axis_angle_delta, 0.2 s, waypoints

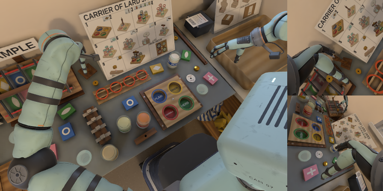R 410 -303 180, 0 0 -100, 71 71 0, 81, tips 13 -10 103, 18 89 104, 3 90 105. L 664 204 180, 0 0 -100, -96 28 0, 81, tips 13 10 103, 18 -89 104, 3 -90 105. Base. Camera 254 209 656, 33 -25 -91, -51 -86 6

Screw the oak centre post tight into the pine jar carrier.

right position: -0.2 0.0 0.1; rotation: 0.10 -0.93 -0.36 0.1; thumb: 0.0 0.0 0.0; index: 0.0 0.0 0.0; middle: 0.0 0.0 0.0
left position: -0.2 0.0 0.2; rotation: 0.05 -1.00 -0.02 0.1
base: 0.0 0.0 0.0
